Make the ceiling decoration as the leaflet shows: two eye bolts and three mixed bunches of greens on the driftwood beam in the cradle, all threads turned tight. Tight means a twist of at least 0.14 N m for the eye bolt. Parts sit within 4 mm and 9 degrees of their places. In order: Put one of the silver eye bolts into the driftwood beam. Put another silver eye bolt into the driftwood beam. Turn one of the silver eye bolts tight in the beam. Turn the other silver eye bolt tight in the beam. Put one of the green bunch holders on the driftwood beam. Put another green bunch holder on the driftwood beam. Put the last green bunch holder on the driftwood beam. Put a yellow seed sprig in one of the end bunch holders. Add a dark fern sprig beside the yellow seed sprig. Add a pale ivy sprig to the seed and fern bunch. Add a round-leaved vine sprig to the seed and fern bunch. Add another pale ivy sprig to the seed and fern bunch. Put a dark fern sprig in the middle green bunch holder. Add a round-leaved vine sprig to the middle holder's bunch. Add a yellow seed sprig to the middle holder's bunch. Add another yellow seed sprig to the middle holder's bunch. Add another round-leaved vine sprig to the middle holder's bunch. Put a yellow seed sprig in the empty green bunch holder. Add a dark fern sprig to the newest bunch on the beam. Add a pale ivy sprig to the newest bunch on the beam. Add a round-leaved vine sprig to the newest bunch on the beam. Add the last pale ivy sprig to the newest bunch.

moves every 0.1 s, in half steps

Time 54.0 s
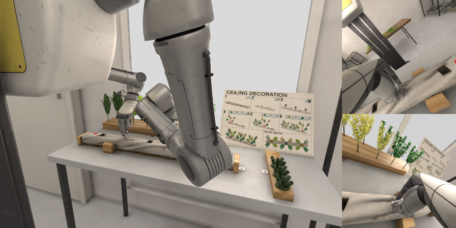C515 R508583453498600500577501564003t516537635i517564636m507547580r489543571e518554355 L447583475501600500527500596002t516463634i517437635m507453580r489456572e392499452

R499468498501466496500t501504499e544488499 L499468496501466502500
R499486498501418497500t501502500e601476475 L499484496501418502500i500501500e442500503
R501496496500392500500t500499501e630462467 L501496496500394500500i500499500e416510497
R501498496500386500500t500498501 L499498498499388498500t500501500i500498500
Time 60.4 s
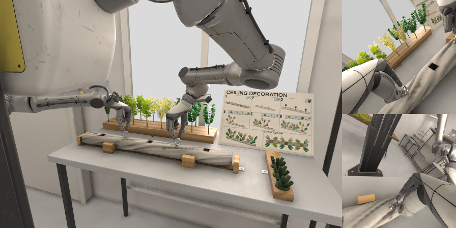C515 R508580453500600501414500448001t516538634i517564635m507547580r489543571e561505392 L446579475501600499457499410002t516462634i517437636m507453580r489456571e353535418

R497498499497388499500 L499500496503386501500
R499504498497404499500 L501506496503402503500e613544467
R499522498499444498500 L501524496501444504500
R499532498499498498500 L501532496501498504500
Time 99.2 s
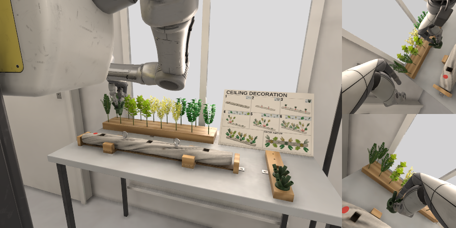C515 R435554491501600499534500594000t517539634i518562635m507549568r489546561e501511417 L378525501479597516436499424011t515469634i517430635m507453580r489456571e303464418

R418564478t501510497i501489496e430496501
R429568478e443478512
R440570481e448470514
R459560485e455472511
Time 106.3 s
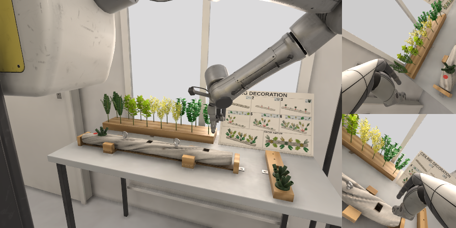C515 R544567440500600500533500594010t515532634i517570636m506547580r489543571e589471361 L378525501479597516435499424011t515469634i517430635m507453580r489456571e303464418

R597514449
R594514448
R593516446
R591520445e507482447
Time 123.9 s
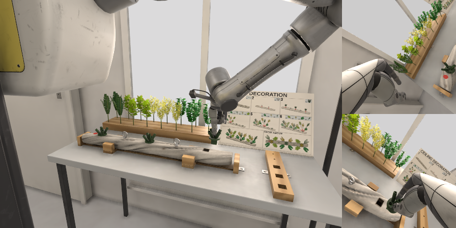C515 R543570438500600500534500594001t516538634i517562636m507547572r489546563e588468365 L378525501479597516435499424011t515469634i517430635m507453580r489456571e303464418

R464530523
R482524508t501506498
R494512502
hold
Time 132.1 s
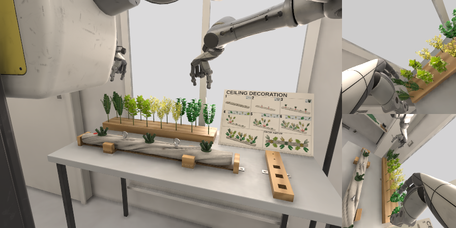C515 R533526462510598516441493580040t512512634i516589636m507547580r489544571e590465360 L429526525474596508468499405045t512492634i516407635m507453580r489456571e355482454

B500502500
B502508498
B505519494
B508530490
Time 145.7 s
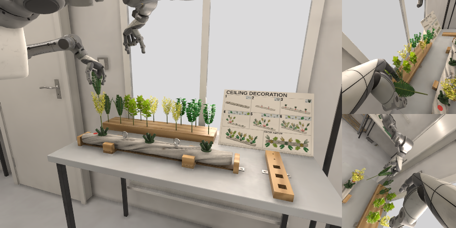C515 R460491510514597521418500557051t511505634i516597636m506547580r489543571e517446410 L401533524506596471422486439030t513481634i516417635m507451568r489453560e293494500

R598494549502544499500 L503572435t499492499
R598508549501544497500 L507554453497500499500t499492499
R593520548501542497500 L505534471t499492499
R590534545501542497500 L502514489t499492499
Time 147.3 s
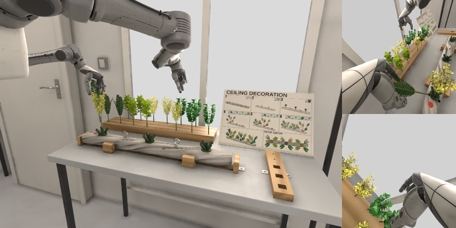C515 R516546537524597492527501596051t511505634i516597636m506547580r489543571e505478427 L402544515507595470422486439030t514480634i517418635m507451568r489453560e292503496

R503592503501522497500e456562530 Lt498492499
R499582498e462556520 Lt498492499
R497570497502502499500e468546518 Lt498492499
R496550495 Lt498492499
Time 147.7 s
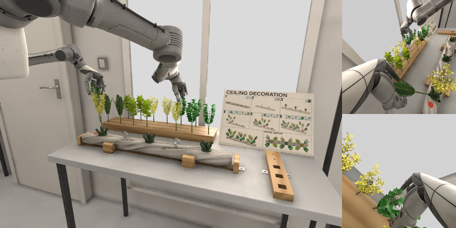C515 R517562538524597491534500594051t511505634i516597636m506547580r489543571e498488431 L402544515507595470422486439030t514480634i517418635m507451568r489453560e292503496

R497530497 Lt498492499
R495514498 Lt498492499
R497504497 Lt498492499
Lt498492499
Lt498492499
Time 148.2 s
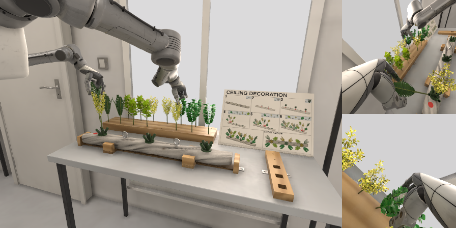C515 R516565538524597491533500594051t511505634i516597636m506547580r489543571e497491431 L402544515507595470422486439030t513480634i517418635m507451568r489453560e292503496

Lt498492499
Lt498492498
Lt498492498
R501496496 L501498497t498492499
Lt498492499
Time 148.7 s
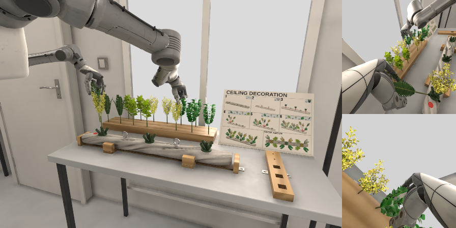C515 R516565537524597491533500594051t511505634i516597636m506547580r489543571e497491431 L402544515507595470422486439030t514480634i517418635m507451568r489453560e292503496

Lt498492499
Lt498492499
Lt498492499
L501504496t498492499
L502514495t498492499
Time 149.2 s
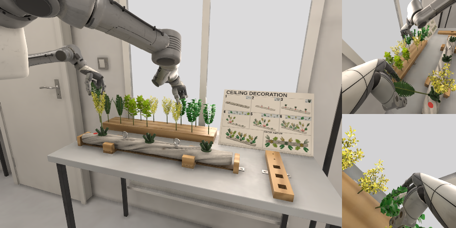C515 R517565537524597491533500594051t511505634i516597636m506547580r489543571e497491431 L402544515507595470422486439030t514480634i517418635m507451568r489453560e292504496

L504520492t498492499
L505520490t498492499
L504518488t497492499
L504516488t497492499
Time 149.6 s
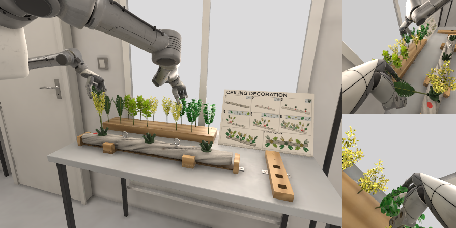C515 R517565537524597491533500594051t511505634i516597636m506547580r489543571e497491431 L403549513507595470422486439030t514480634i517418635m507451568r489453560e293507494

L504518486t497492499
L504518486t497491499
L505520485t497491498
L505520483t497492498
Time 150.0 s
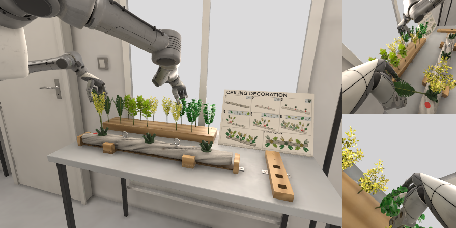C515 R517565537524597491533500594051t511505634i516597636m506547580r489543571e497491431 L405553511507595470422486439029t514480634i517418635m507451568r489453560e294510493

L504516486t497492498
Lt497492499
Lt497492499
Lt497492499
Lt497492499
Lt499496500i501504500
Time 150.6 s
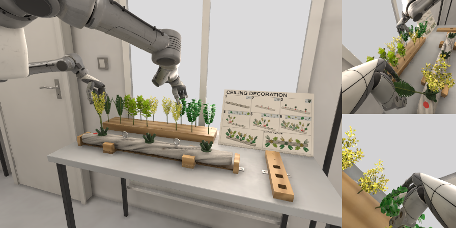C515 R517565537524597491533500594051t511505634i516597636m506547580r489543571e497491431 L405555510507595470422486439030t514480634i517418635m507451568r489453560e294511492

L498500501t500500499i500501500
L497502503t500501500i500499500
L497504503
L497504503t500501500i500499500
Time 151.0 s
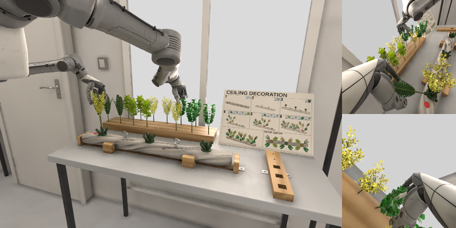C515 R517565537524597491533500594051t511505634i516597636m506547580r489543571e497491431 L405555511507595470422486439032t513482634i517417635m507451568r489453560e294511492

L495504504i500499500
L495504504t499505500i500495500m500500501
L496504506t499508500i500492500m500501506r500502505
L494498508t499508500i500492500m500502508r500503507
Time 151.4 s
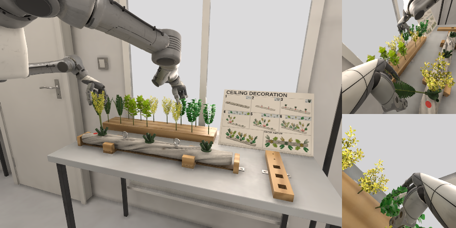C515 R517565537524597491533500594051t511505634i516597636m506547580r489543571e497491431 L404557512507595470422486439037t513485634i517413635m507451568r489453561e294511492

L493486511m500502508r500503507
L492468520503500501500m500500506r500501506
L492452532503500503500m500500504
L504446543508498506500m500499503
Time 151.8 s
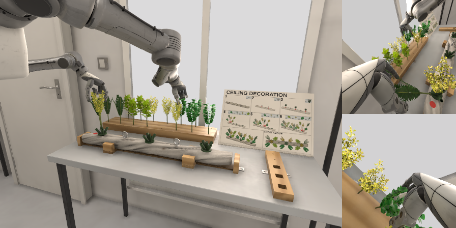C515 R517565537524597491533500594051t511505634i516597636m506547580r489543571e497491431 L403553516506595471422486439046t512492634i517407635m507453578r489457569e293507494

L529448551518498509500r500500501
L551458556525498512500
L571468558529496515500
L580476559531496517500
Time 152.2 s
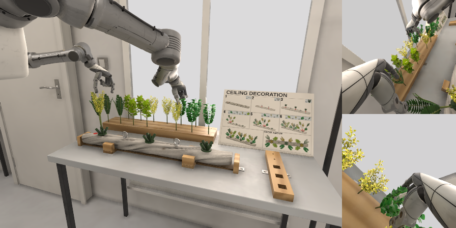C515 R517565537524597491533500594051t511505634i516597636m506547580r489543571e497491431 L411543530498599485424489436046t512492634i517407635m507453580r489456571e306501501

R499498496 L584480559534496518500e616472523
L586486559536496517500e618472516
L588490558535496515500
L589498556532496514500
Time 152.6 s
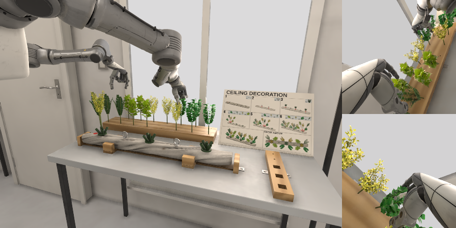C515 R517565537524597491533500594051t511505634i516597636m506547580r489543571e497491431 L429540544486599508427495432046t512492634i517407635m507453580r489456571e330495504

L589506556527498512500
L588516552520498508500
L582526547512500504500
L566536536507500502500
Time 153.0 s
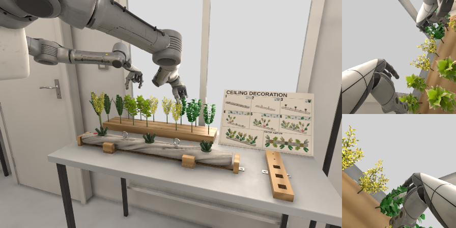C515 R517565537524597491533500594051t511505634i516597636m506547580r489543571e497491431 L447543556478595520428498430046t512492634i517407635m507453580r489456571e355493500

L545548525
L525558512
L508562504
L497556499
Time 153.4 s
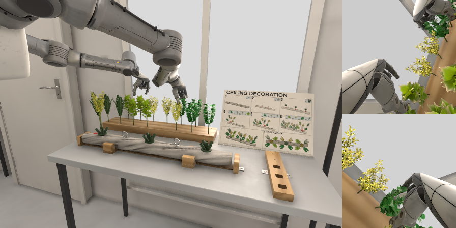C515 R517565537524597492533500594051t511505634i516597636m506547580r489543571e497491431 L455554560477595521429499430046t512492634i517407635m507453580r489456571e367495493

L495540498
L495522498
hold
hold
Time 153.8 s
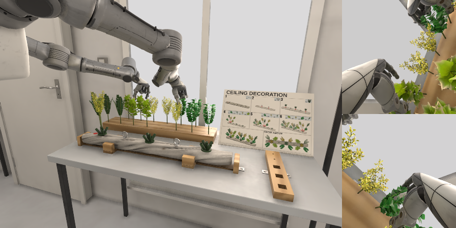C515 R517565537524597491533500594051t511505634i516597636m506547580r489543571e497491431 L455560560478595522429499430046t512492634i517407635m507453580r489456571e368498491

hold
hold
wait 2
L492496496
hold
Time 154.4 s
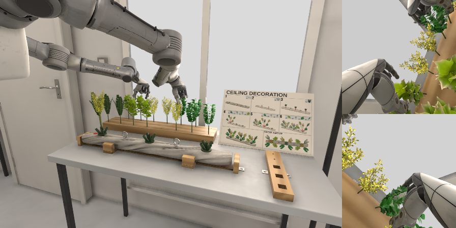C515 R517565537524597491533500594051t511505634i516597636m506547580r489543571e497491431 L454560560478595522429500430046t512492634i517407635m507453580r489456571e368498491

hold
L497498497
hold
Lt501497500i500505500
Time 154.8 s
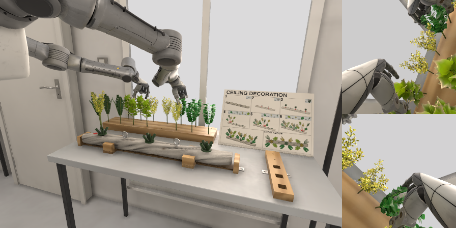C515 R517565537524597491533500594051t511505634i516597636m506547580r489543571e497491431 L454560560478595522429500430046t512492634i517407635m507453580r489456571e368498491

Lt501496500i500506500
Li500506500
Lt501496500i500506500
Li500505500
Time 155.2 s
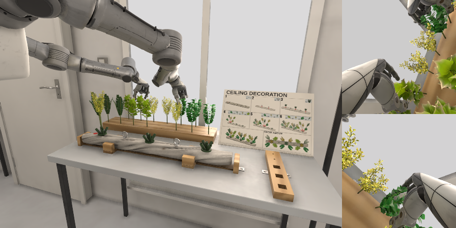C515 R517565537524597491533500594051t511505634i516597636m506547580r489543571e497491431 L454560560478595522428500430037t512487634i517415635m507453580r489456571e368498491

Lt501497500i500505500
Lt500498500i499505500
Lt500498500
Lt501497500i500504500
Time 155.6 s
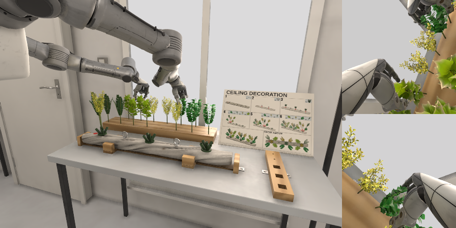C515 R517565537524597491533500594051t511505634i516597636m506547580r489543571e497491431 L454560560478595522429500430032t513484634i516420635m507453580r489456571e368498491

Li500504500
Lt500496500i500504500
Lt501496500i500504500
Li500504500
